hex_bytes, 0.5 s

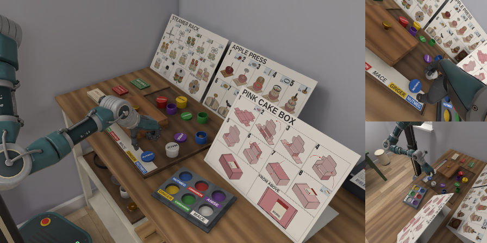R -122 727 849, 1 100 0, 72 -1 69, 61, tips 15 8 125, 24 84 126, 7 85 125, -10 40 66, -21 40 58. Base. Camera 812, 1 60 80, 100 -1 0

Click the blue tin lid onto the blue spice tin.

7F88048FB8008008005CF8008008008008008008008008008008008008077F2811800800800
